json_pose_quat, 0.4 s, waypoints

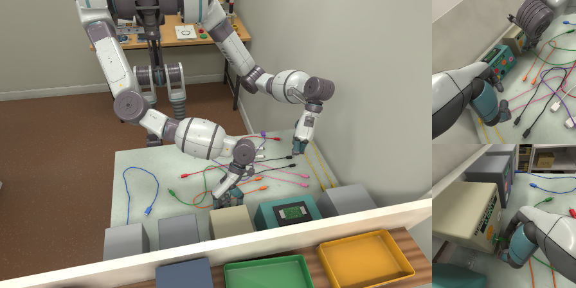R 782 212 33, 53 22 -82, -3 -96 -28, 0, tips 27 42 133, 27 69 136, 9 56 78. L 612 515 158, -1 -1 -100, -90 43 1, 12, tips 24 -35 133, 26 -81 135, 9 -54 93. Base. Camera 1180 28 943, -63 17 -76, 21 98 4
{"right": {"position": [0.782, 0.212, 0.033], "rotation": [0.131, -0.952, 0.052, -0.273], "gripper": 0.000, "thumb": [0.027, 0.042, 0.133], "index": [0.027, 0.069, 0.136], "middle": [0.009, 0.056, 0.078]}, "left": {"position": [0.612, 0.515, 0.158], "rotation": [0.009, 0.532, -0.846, 0.002], "gripper": 0.012, "thumb": [0.024, -0.035, 0.133], "index": [0.026, -0.081, 0.135], "middle": [0.009, -0.054, 0.093]}, "base": [0.000, 0.000, 0.000]}

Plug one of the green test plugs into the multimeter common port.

{"right": {"position": [0.784, 0.213, 0.033], "rotation": [0.132, -0.952, 0.052, -0.272], "thumb": [0.028, 0.057, 0.127], "index": [0.030, 0.055, 0.127]}, "left": {"position": [0.612, 0.515, 0.159], "index": [0.026, -0.082, 0.135]}}
